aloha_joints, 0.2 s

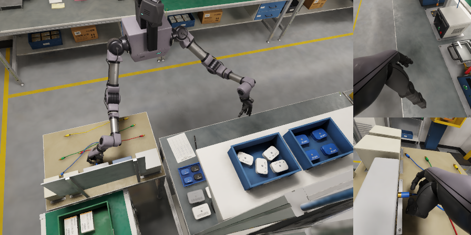R joints 30 18 52 -19 -77 121, 560 -559 43, 39 -5 -92, -46 -88 -14, 11, tips 15 28 108, 22 65 110, 5 44 74, -11 40 66, -27 38 60. L joints 45 37 61 -162 89 -92, 644 511 225, 43 -35 -83, 9 -90 42, 96, tips 15 12 123, 26 -106 124, 5 -106 125, -16 -106 122, -40 -102 103. Torso joints 484. Base. Camera 1203 -380 1561, -45 27 -85, 38 92 9
[0.784, 0.653, 1.069, -2.826, 1.559, -1.602, 1.00, 0.015, 0.012, 0.123, 0.026, -0.106, 0.124, 0.005, -0.106, 0.125, -0.016, -0.106, 0.122, -0.040, -0.102, 0.103, 0.527, 0.321, 0.908, -0.324, -1.339, 2.112, 0.12, 0.015, 0.028, 0.108, 0.022, 0.065, 0.110, 0.005, 0.044, 0.074, -0.011, 0.040, 0.066, -0.027, 0.038, 0.060, 0.484, 0.000, 0.000, 0.000]

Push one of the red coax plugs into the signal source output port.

[0.784, 0.653, 1.069, -2.826, 1.559, -1.602, 1.00, 0.015, 0.012, 0.123, 0.026, -0.105, 0.124, 0.005, -0.106, 0.125, -0.016, -0.106, 0.122, -0.040, -0.102, 0.103, 0.520, 0.323, 0.920, -0.321, -1.344, 2.111, 0.11, 0.015, 0.028, 0.108, 0.022, 0.065, 0.110, 0.005, 0.044, 0.074, -0.012, 0.040, 0.066, -0.027, 0.038, 0.059, 0.484, 0.000, 0.000, 0.000]
